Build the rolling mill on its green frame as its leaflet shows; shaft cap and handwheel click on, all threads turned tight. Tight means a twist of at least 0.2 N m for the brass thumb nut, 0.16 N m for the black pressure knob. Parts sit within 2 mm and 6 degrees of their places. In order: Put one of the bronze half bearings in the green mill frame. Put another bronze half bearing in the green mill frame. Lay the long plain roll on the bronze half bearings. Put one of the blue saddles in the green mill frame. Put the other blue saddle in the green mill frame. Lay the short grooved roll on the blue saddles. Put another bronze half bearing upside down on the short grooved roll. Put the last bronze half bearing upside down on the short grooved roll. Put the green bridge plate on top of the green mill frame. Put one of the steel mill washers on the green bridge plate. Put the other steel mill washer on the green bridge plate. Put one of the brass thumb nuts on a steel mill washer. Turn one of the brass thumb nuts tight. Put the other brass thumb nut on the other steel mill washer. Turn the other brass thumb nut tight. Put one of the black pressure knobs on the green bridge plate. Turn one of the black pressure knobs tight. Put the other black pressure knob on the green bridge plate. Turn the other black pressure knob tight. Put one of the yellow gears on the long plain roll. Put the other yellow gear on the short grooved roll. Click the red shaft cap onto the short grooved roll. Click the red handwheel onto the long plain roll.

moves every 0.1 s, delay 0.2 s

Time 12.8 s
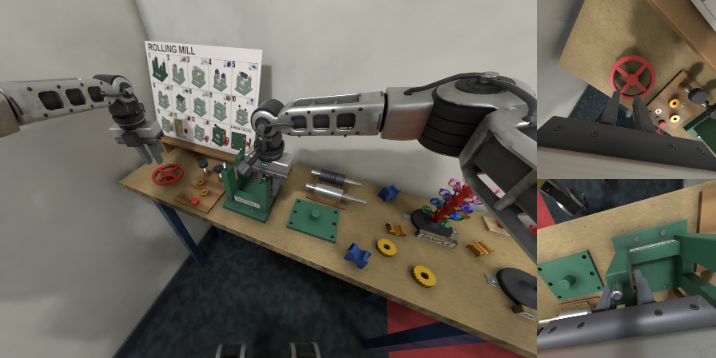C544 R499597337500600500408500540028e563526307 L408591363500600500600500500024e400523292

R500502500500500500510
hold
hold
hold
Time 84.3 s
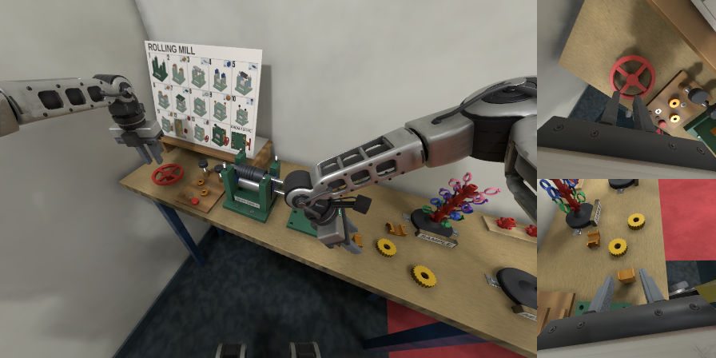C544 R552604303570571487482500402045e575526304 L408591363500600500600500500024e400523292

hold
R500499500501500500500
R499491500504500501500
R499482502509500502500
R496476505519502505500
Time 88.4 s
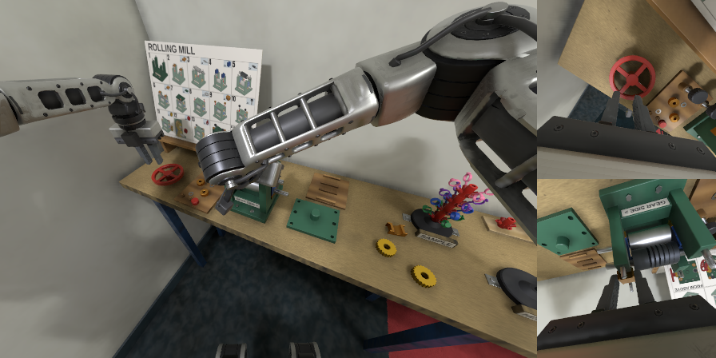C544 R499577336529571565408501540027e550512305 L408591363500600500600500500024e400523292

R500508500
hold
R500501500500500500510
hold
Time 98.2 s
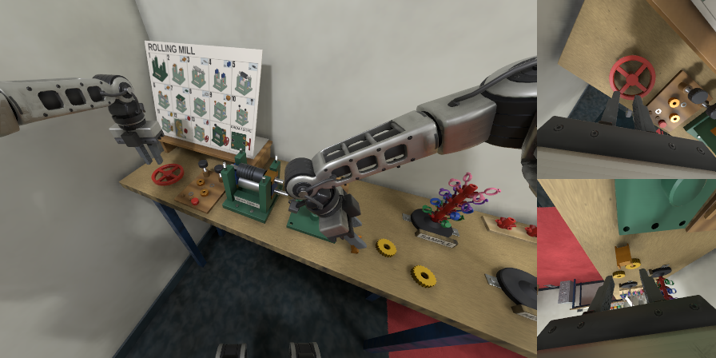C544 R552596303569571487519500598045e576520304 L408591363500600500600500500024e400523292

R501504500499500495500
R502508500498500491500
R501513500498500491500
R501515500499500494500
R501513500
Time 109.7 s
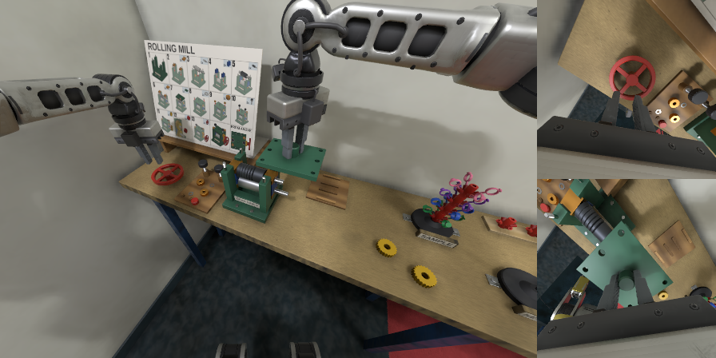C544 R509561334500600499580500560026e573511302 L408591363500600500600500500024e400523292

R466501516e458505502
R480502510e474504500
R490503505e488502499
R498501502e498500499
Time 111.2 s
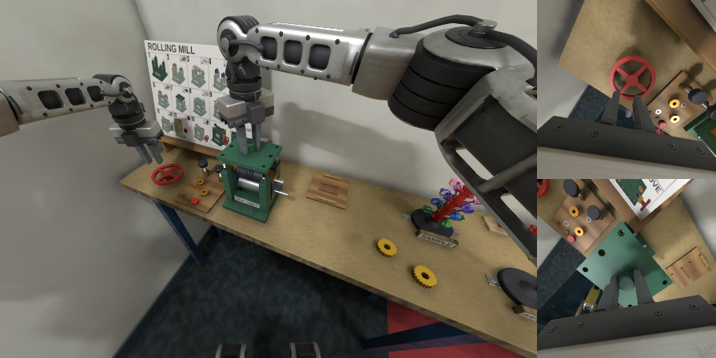C544 R487566345500600500580500560026e548515305 L408591363500600500600500500024e400523292

hold
R501501499
R500506499
R500507499
R500503499
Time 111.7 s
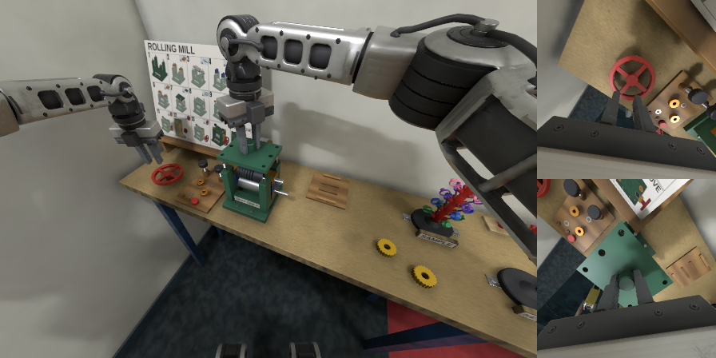C544 R487566344500600500580500560026e548515306 L408591363500600500600500500024e400523292

R500499499
hold
hold
R500496499
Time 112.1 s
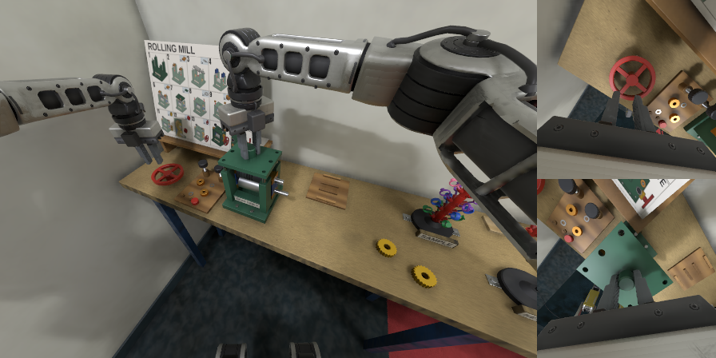C544 R487570344500600500580500560026e549517306 L408591363500600500600500500024e400523292

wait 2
R500502499
R500509499
R501510500e502503500
R501505500e501501500
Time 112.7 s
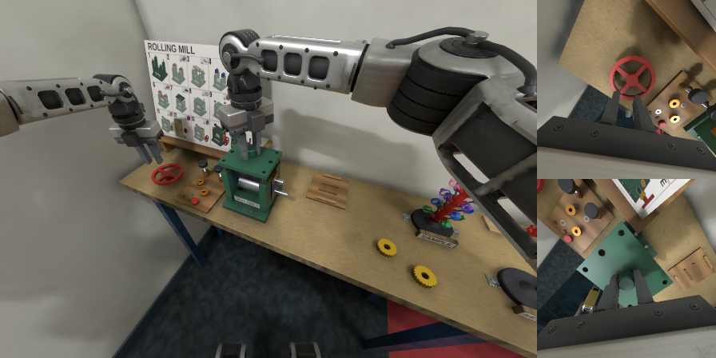C544 R487571344500600500580500560026e549518306 L408591363500600500600500500024e400523292

R500499499e500500500
R500501499500500500512e500500500
Re501498499
hold
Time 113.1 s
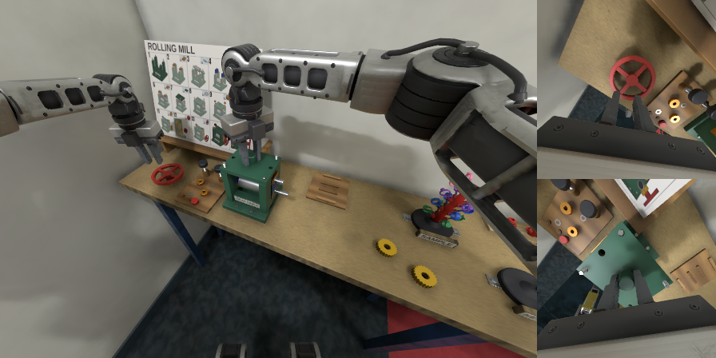C544 R488575344500600500580500560026e549520306 L408591363500600500600500500024e400523292

hold
R500500500 L501500500
R500489499 L508503496500503500500
R500478499 L517508491500507500500
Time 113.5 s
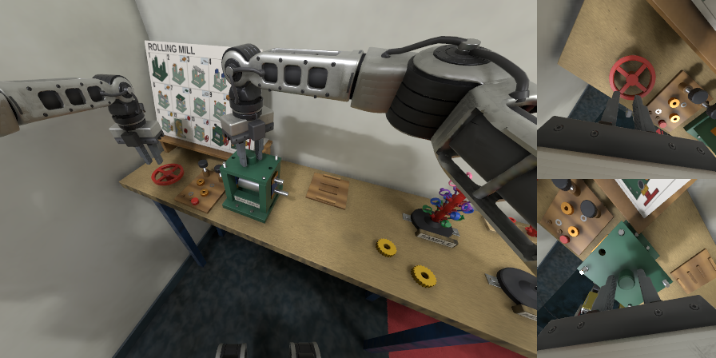C544 R487575345500600500580500560038e549519306 L408591363500600500600500500024e400523292

R501471499 L529513485501512500500
R503471498500500500518 L537516481500516500500
R512482493498502500500 L540518479500517500500
R522497487496504500500 L539518480500517500500
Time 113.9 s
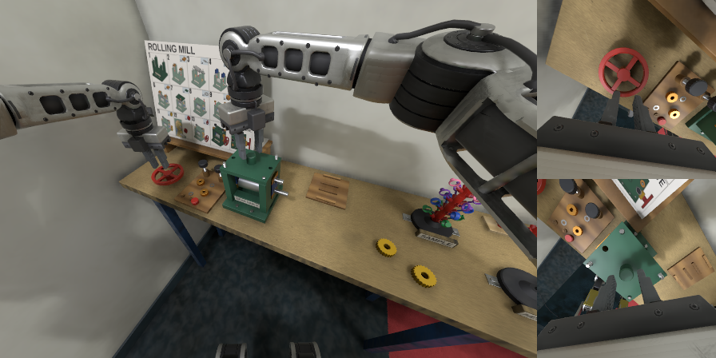C544 R488567344500600500580500560038e549515306 L415594359500600500600500491024e398522291

R536510479495505499500 L533515483500514500500
R545517473494506498500 L526511487500511500500
R550521470492508498500 L517507491500507500500
R551521468491508498500 L510504495500504500500
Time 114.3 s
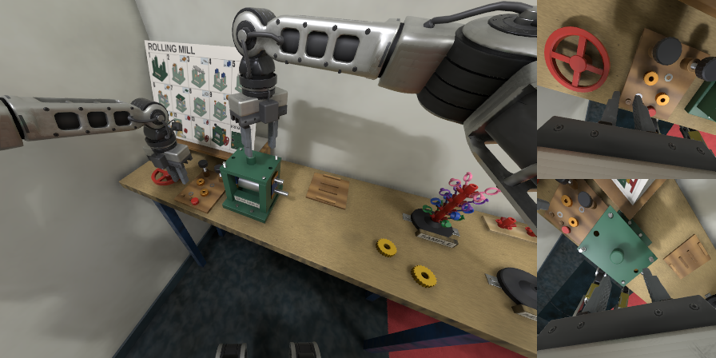C544 R496564339500600496583502556056e559513305 L431601351500600500594500467024e398523291

R552521468492508498500 L505502498
R552521468492508498500
R552522468492508497500
R552522468492507497500e544508475 L500500500
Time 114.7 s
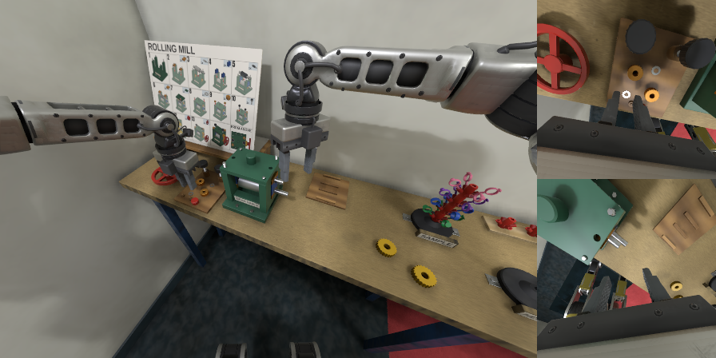C544 R518573326502599485589505546056e581518301 L436603348500600500592501460024e399524292

R552521468492507497500
R552520468492508497500
R552520469492508496500
R552520469492507496500 L500500500500501500500
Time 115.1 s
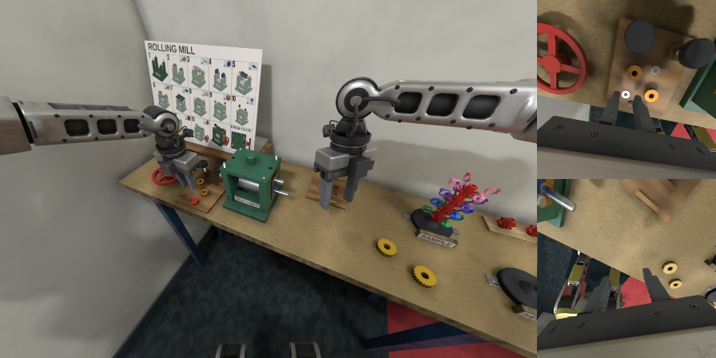C544 R540582312503597474593507535056e601522291 L436603348500600500592500461024e399524292

R551520469492507496500
R551521468492507496500
R549520470493507496500
R546518472493506496500
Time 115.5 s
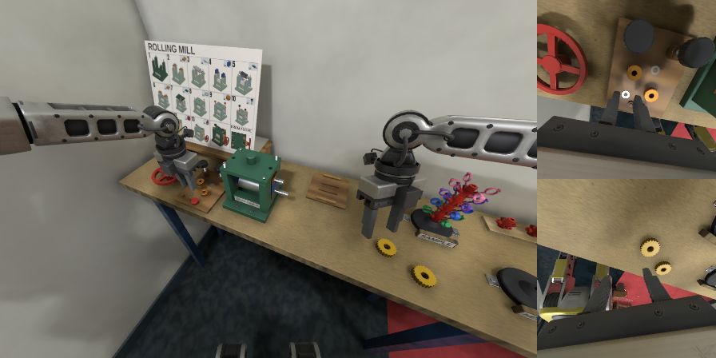C544 R562591299504593463597505523056e616527275 L436603348500600500592500460024e399524292

R539515477494505496500
R531511481495504497500
R521507487497502498500
R513505493498501498500
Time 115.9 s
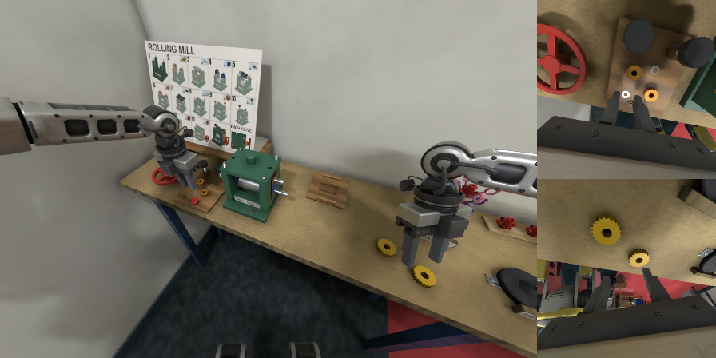C544 R581598287505588453599502514056e624531259 L436603348500600500592500460024e399524292

R506503497
hold
hold
hold
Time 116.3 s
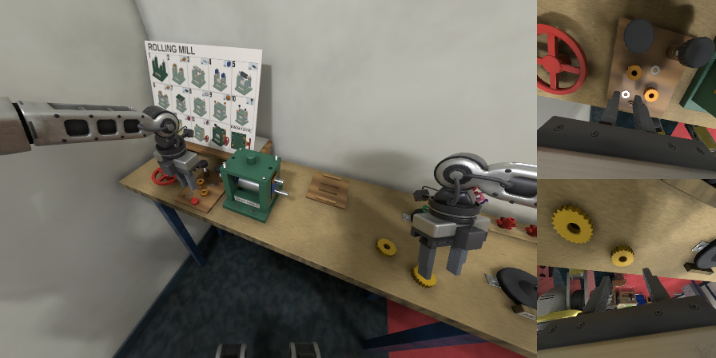C544 R588601283506586450599500511056e625532255 L436603348500600500592500460024e399524292

hold
hold
R499500502
hold
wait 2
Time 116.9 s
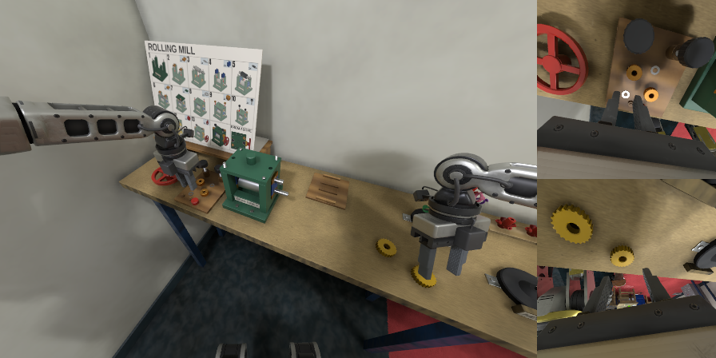C544 R588601283506586450599500512056e625532255 L436603348500600500592500460024e399524292

L500509500
L499518499
L499519499
L499513500
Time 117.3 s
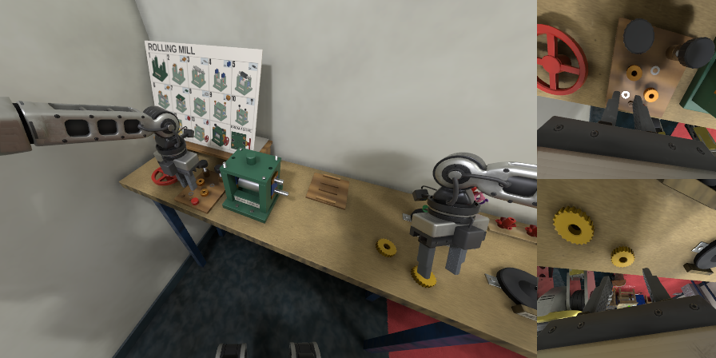C544 R587601283506586450599500512056e625532255 L436605349500600500592500460024e399525292

L500506500
L500503500500500500488
hold
hold
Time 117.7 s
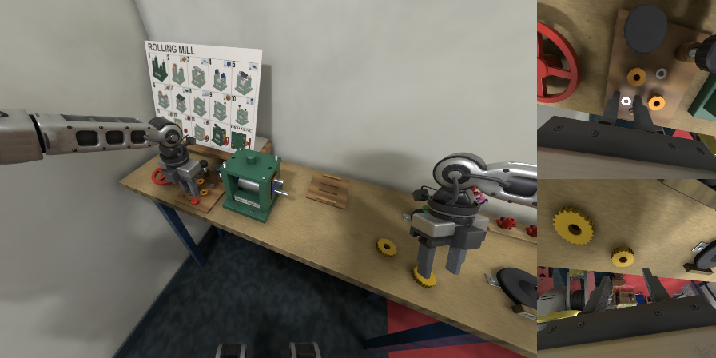C544 R587601283506586450599500512056e625532255 L436610348500600500592500460024e399527293

hold
hold
hold
L500491499500502500500
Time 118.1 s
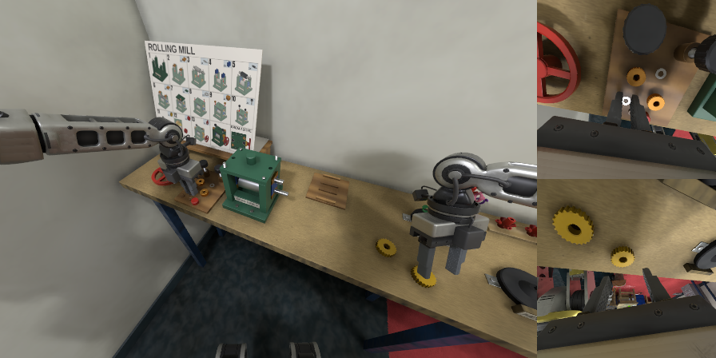C544 R587601283506586450599500512056e625532255 L436610348500600500592500460014e400527293

L500477499500507500500
L500460500500515500500
L502450500500523500500e496475493
L510447498500529500500
L520450496500531500500
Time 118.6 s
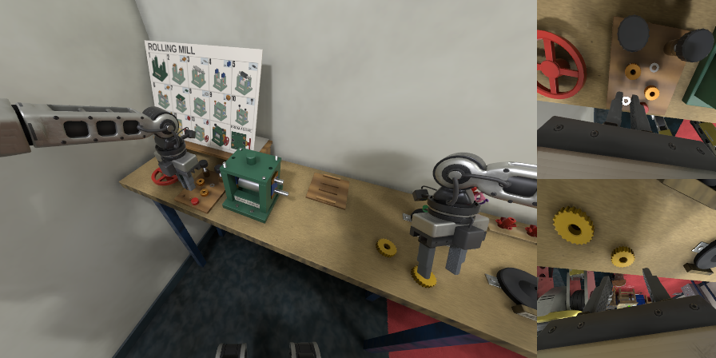C544 R587601283506586450599500512056e625532255 L436601348500600500587500450014e398523291

L534460492499531500500
L544469490499530500500
L549477489500528500500
L547481490500525500500
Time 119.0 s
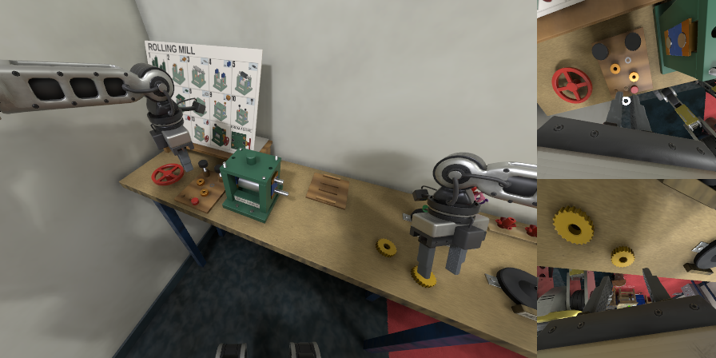C544 R588601283506586450599500512056e625532255 L444581346500600500557500418014e400514291

L539485492500521500500
L530488494500516500500
L520492496500511500500
L512495497500506500500
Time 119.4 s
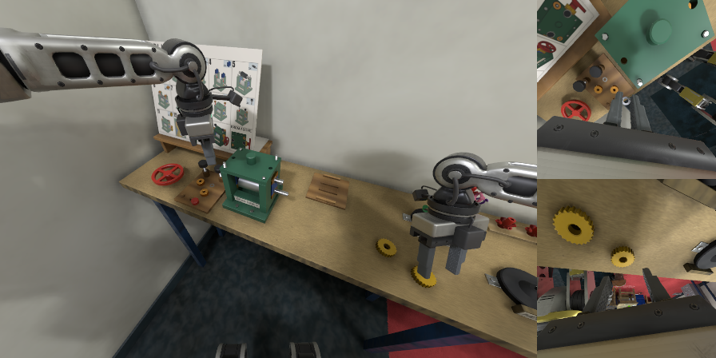C544 R587601283506586450599500512056e625532255 L464572342500600500523500403014e409510295

L505498499500503500500
L502499500
L501500500
hold
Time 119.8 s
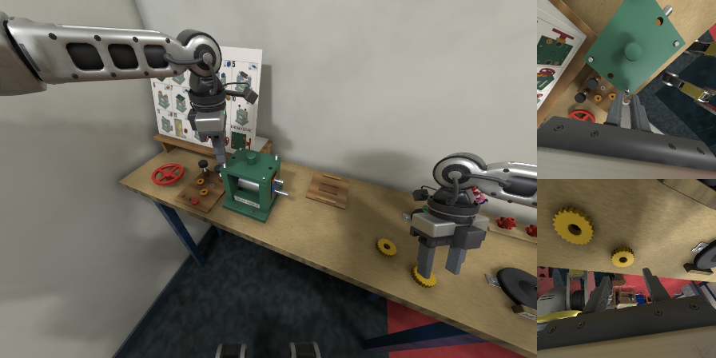C544 R587601283506586450599500512056e625532255 L470570341500600500511500401014e413509297

hold
hold
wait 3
L502504500
L505509500e504500502
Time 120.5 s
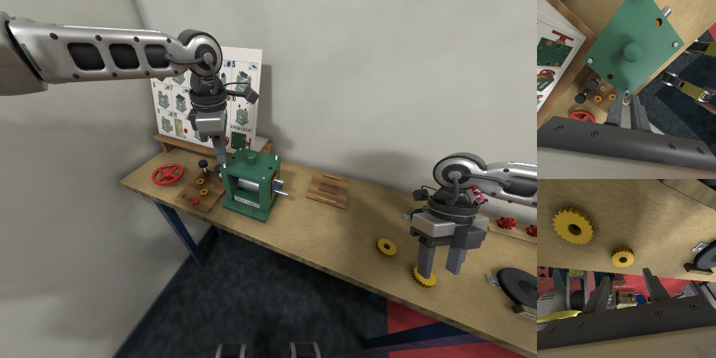C544 R587601283506586450599500512056e625532255 L470570341500600500511500401014e413509297

L504511501
L502508501
L500505500
hold
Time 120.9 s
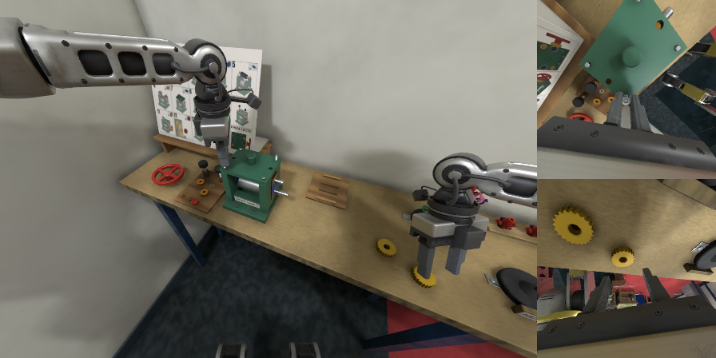C544 R587601283506586450599500512056e625532255 L471573341500600500511500401014e414510297

hold
hold
L500504500
L500507500
L500506500
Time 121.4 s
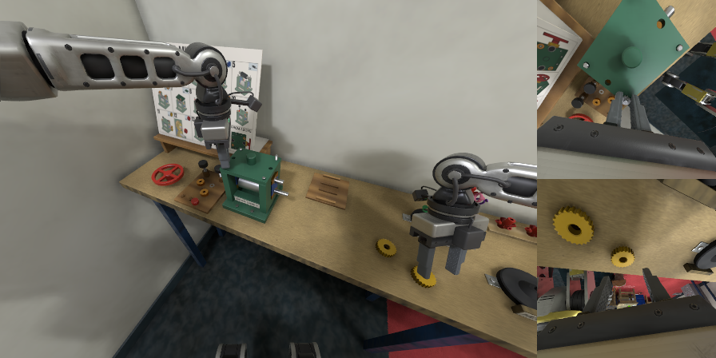C544 R587601283506586450599500512056e625532255 L471574341500600500511500401014e414510298

L500502500500500500509
hold
L500500500
hold
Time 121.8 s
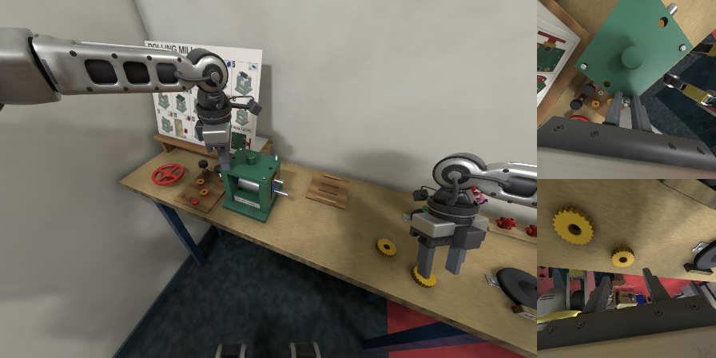C544 R587601283506586450599500512056e625532255 L471576341500600500511500401023e414511298

L500498500
L500488500
L500475500500499500500
L500467500500497500500
L499466501500496500500
